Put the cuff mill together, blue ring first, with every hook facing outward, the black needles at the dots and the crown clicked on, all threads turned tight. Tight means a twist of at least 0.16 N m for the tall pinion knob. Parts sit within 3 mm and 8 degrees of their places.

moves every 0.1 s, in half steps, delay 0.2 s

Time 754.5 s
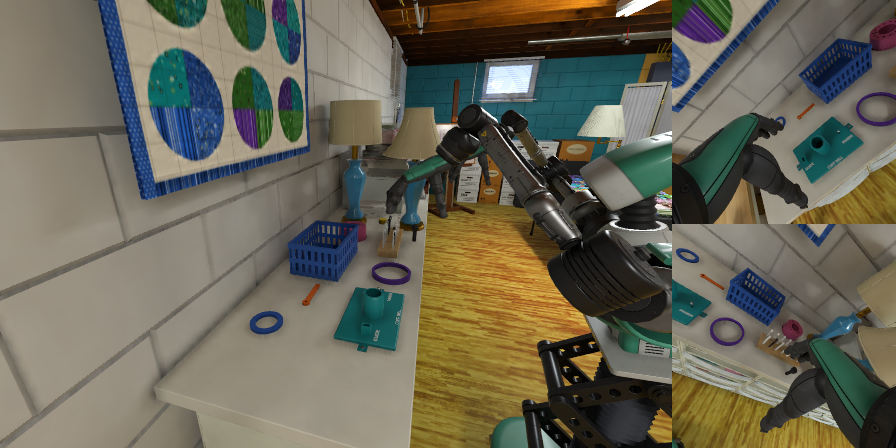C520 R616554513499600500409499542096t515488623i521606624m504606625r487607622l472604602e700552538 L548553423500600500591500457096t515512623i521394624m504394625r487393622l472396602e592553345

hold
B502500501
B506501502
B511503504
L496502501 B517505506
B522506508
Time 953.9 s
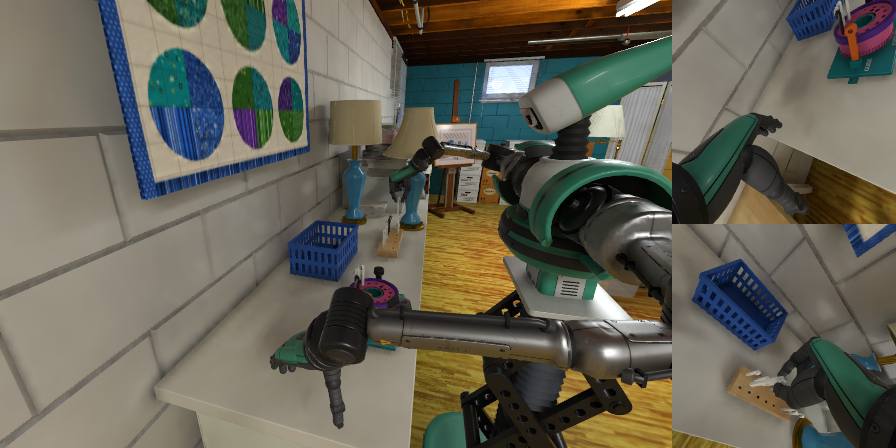C520 R555574517506598520407498536001t515535624i516557625m506545563r490542556l478541551e648537548 L492603344500600500556500417096t515517620i521389622m504388623r488388618l472391599e583543301

R468502355498508501500t503513496r500501499e352422461
R468500355500508500500e347430440
R469500353500506500500e352438420
R469500353498506501500e361452401
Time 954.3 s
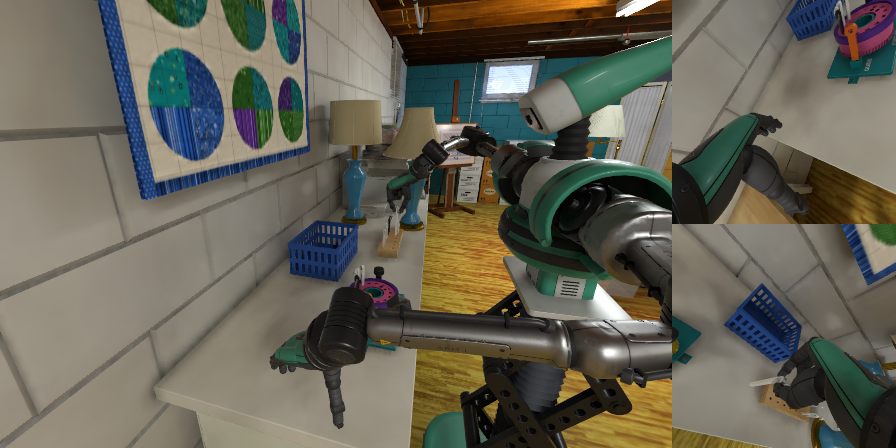C520 R549574490506598520409498541001t516535624i516557625m506545563r490543556l478541551e618520541 L492603344500600500556500417096t515517620i521389622m504388623r488388618l472391599e583543301

R468500355498506501500e374466388
R468500352498506501500e388476376
R468500352498506501500e404486367
R471502362499506503500
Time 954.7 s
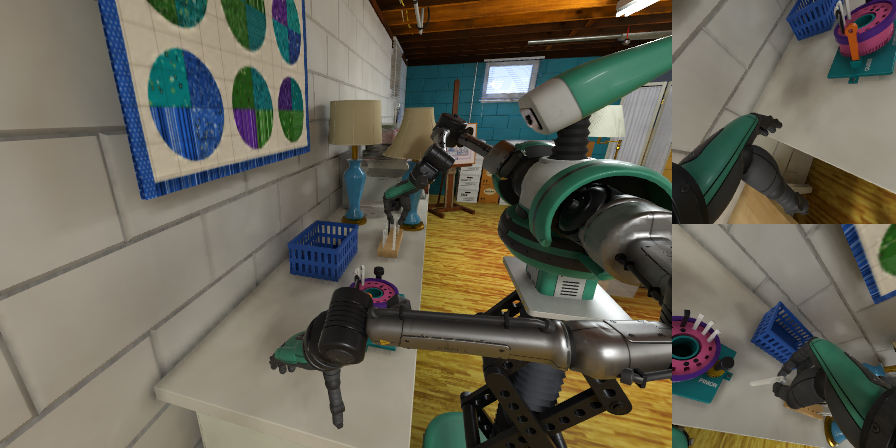C520 R541574456507598519411497546001t516535624i516557625m506545563r490543556l478541551e591512518 L492603344500600500556500417096t515517620i521389622m504388623r488388618l472391599e583543301

R475506379501506502500
R481520406
R488544440498502501500
R494558470e482524466
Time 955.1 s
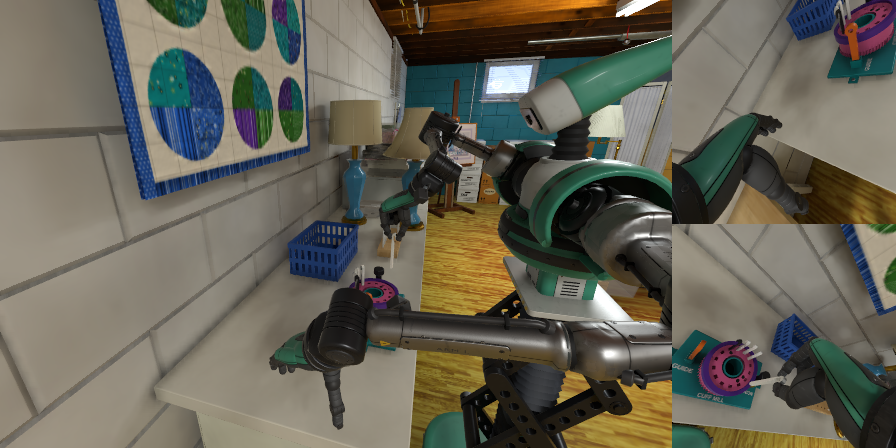C520 R537575434508598520413497549001t516535624i516557625m506545563r490543556l478541551e577513493 L492604344500600500556500417096t515517620i521389622m504388623r488388618l472391599e583543301

R499558491e489520484
R500546500
R501530502
R501514502t501513496
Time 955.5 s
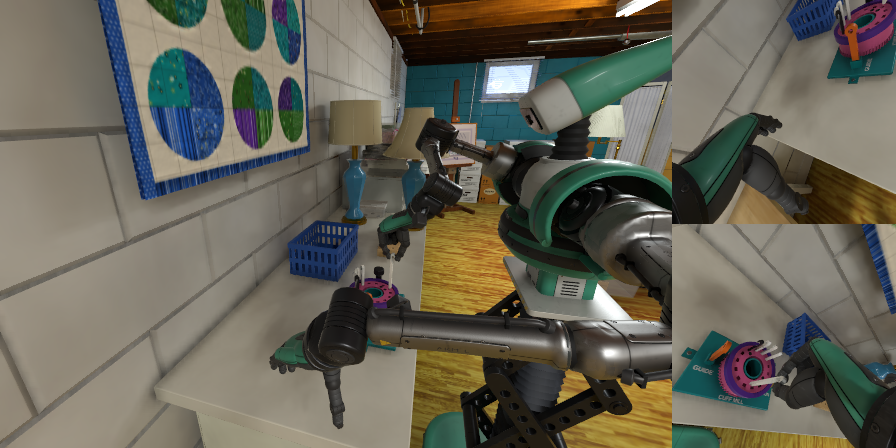C520 R536588430507598519413497550001t516535624i516557625m506545563r490543556l478541551e574518488 L492603344500600500556500417096t515517620i521389622m504388623r488388618l472391599e583543301

R500504500
hold
hold
hold
